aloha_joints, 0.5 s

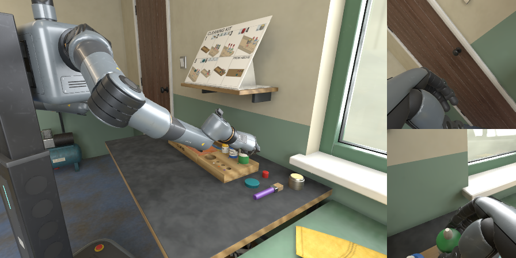R joints -35 60 1 101 -3 -22 131, 450 -568 94, 62 26 -74, 39 -92 0, 35, tips 17 20 124, 26 71 125, 6 72 125, -13 42 57. L joints -20 56 -36 135 -42 -69 91, 432 262 164, 47 18 -86, -81 -30 -50, 25, tips 17 -26 123, 25 -67 124, 6 -67 124, -14 -67 121. Torso joints 728. Camera -308 -841 417, 79 54 -29, 56 -83 -1
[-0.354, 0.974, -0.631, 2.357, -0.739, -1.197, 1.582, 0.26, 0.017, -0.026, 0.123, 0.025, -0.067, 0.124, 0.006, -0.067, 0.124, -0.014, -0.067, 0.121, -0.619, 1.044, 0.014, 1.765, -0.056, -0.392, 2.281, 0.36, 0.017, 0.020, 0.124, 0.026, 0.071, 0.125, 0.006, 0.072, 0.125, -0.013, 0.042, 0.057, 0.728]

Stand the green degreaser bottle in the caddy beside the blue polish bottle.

[-0.355, 0.974, -0.631, 2.356, -0.739, -1.196, 1.583, 0.26, 0.017, -0.026, 0.124, 0.026, -0.068, 0.125, 0.006, -0.068, 0.124, -0.014, -0.068, 0.121, -0.597, 1.011, -0.001, 1.738, -0.077, -0.380, 2.269, 0.21, 0.019, 0.041, 0.119, 0.025, 0.060, 0.123, 0.006, 0.061, 0.122, -0.013, 0.042, 0.058, 0.728]
